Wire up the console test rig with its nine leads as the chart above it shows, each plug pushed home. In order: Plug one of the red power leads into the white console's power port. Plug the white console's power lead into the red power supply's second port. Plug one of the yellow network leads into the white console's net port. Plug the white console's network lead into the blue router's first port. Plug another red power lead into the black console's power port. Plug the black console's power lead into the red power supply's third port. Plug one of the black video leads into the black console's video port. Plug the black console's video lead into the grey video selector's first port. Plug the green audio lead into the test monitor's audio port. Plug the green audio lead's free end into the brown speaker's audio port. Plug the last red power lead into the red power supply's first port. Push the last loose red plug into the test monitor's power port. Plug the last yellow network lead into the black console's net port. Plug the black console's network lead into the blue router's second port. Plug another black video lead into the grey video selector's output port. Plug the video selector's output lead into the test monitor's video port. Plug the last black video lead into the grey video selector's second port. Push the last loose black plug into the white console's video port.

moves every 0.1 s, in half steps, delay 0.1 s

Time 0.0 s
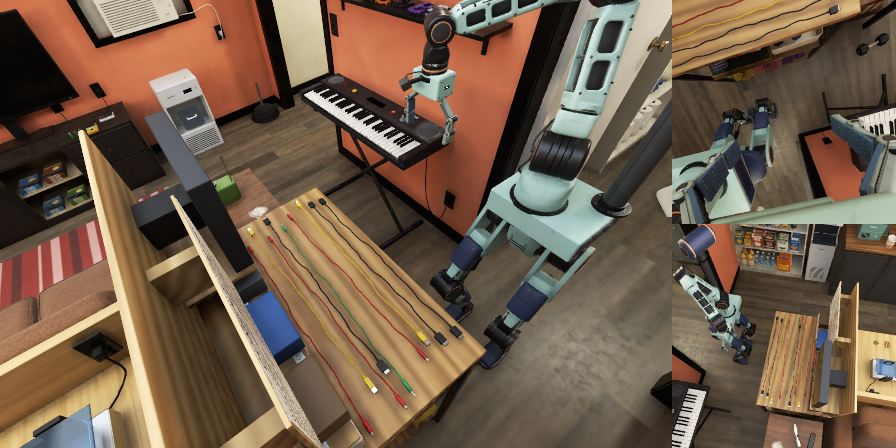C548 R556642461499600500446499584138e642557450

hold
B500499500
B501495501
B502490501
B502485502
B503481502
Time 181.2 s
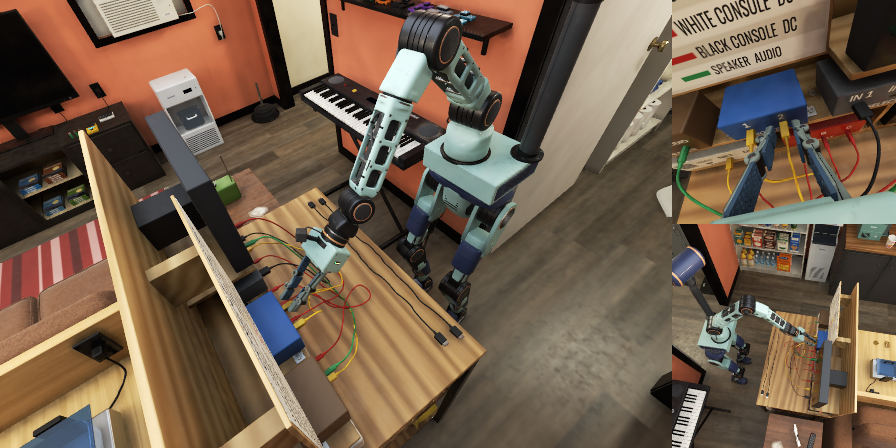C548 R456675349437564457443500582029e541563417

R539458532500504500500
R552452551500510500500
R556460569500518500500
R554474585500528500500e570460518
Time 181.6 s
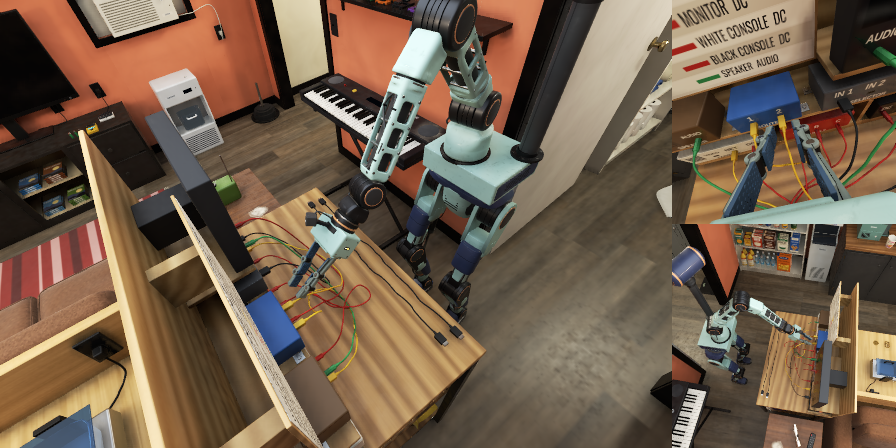C548 R463667356435564458446500584029e550555422

R552486592502534500500
R548490595502534500500
R546490596502534500500
R541490601502536500500
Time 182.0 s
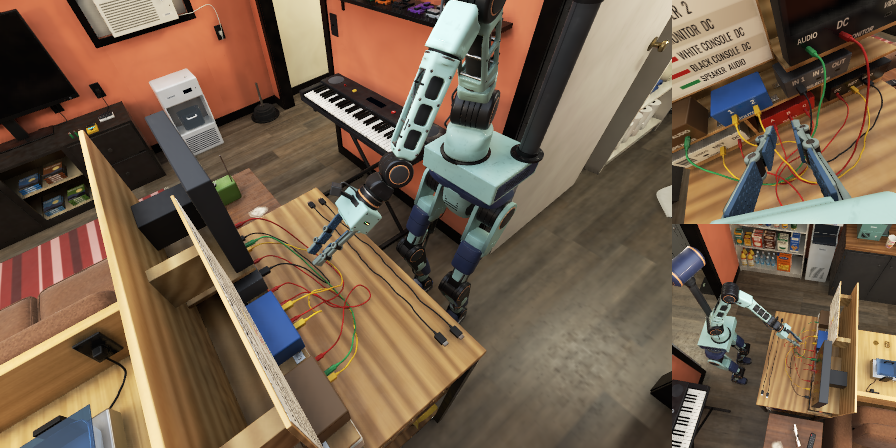C548 R475663375428564473466501594029e564547427

R530492604502538500500
R516494605502540500500
R499496605502540500500
R485498607502538500500
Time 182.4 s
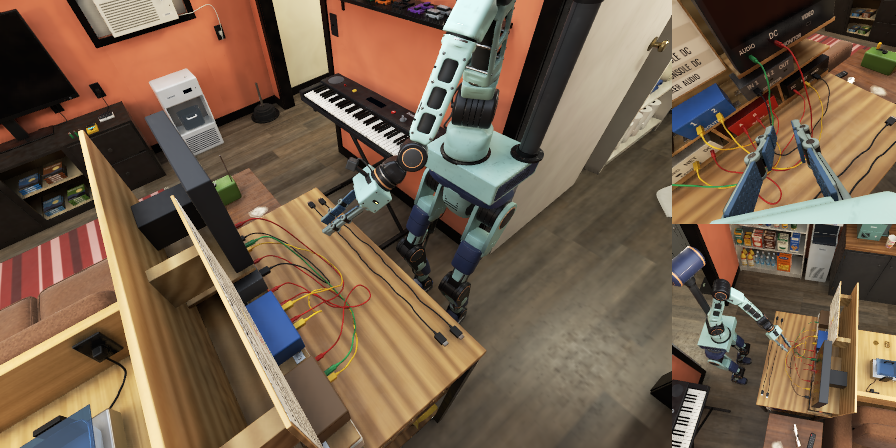C548 R481660398424564494492501600029e572543433

R470500604502538500500
R459502599502538500500
R452510596502536500500
R453520592500536500500
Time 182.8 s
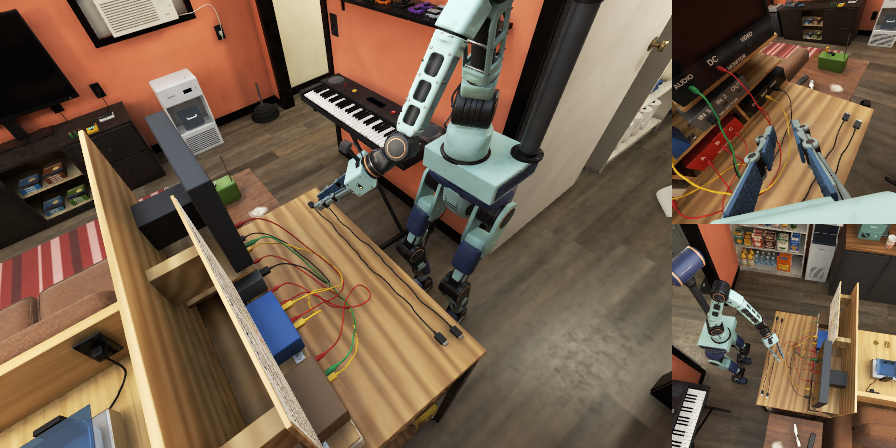C548 R475660420425565516521500598029e570543434

R459534591500536502500
R466550587502534501500
R474562579500532500500
R480572569500532500500
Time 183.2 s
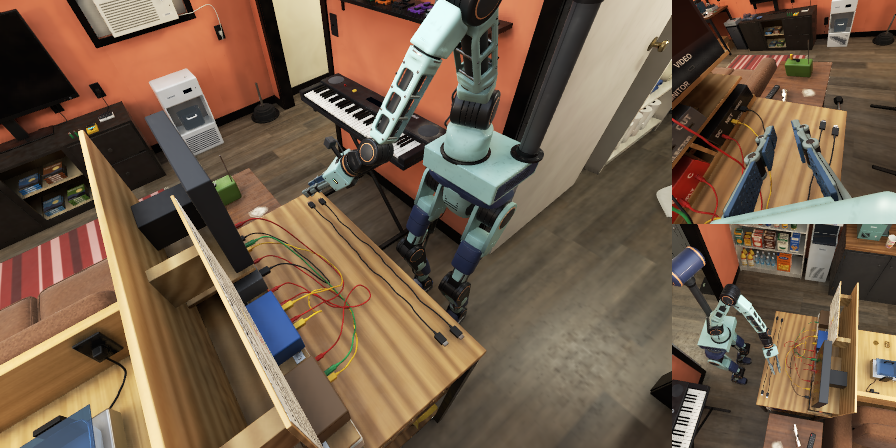C548 R465668440432564535546500589029e559549426

R487580563500530500500
R490586560500528500500
R492588558500528500500
R492588558500528500500
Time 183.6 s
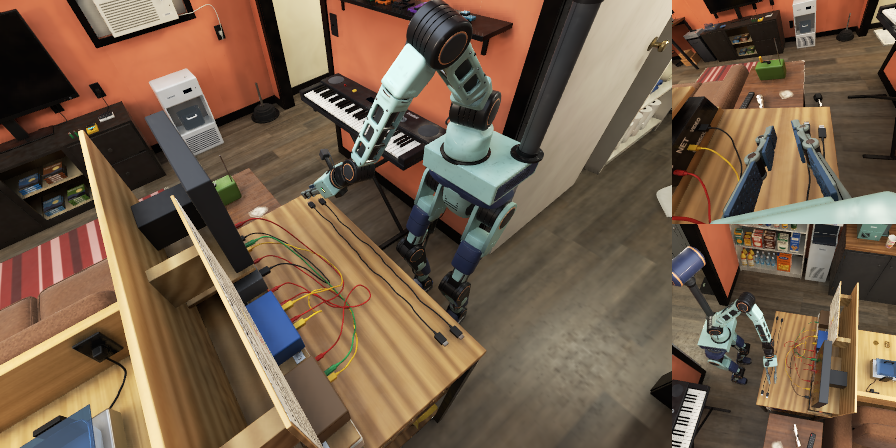C548 R461685455442564550565500576029e543563416

R492580551500524500500
R493566545500520500500
R494552534498516500500
R496536524498510500500
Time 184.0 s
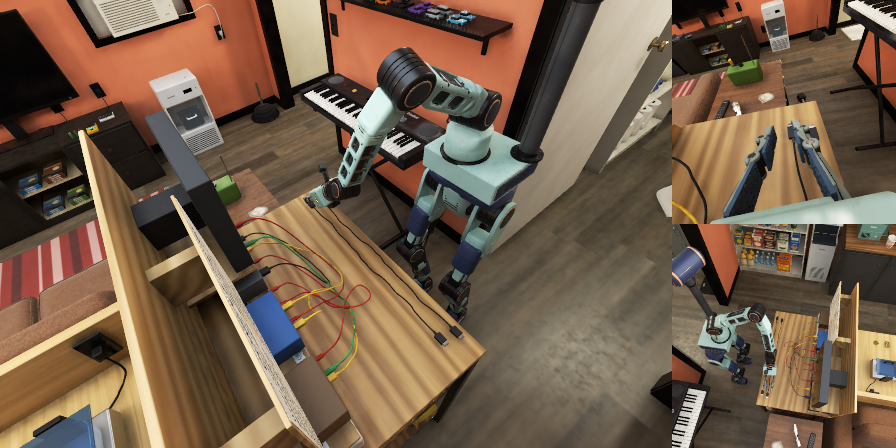C548 R459703466453564561579500562029e529579412

R499522513500506500500
R499508504
hold
hold
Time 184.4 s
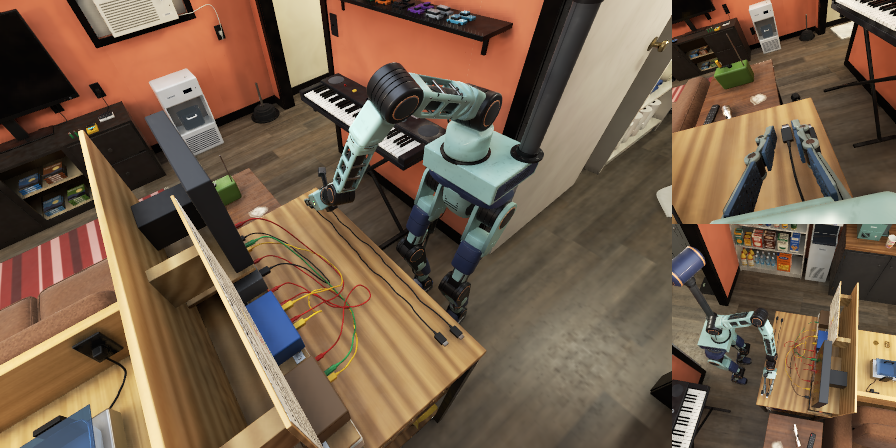C548 R458709470456564563582500557029e525585412

hold
R499512502
R497524505
R497528505500498500500
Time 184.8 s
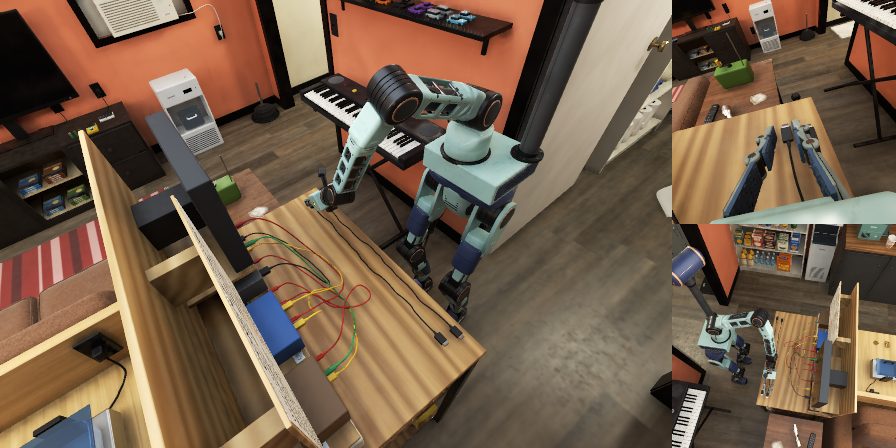C548 R458710470456564563582500557029e524586412

R499526502
R500522500
R500516498
hold
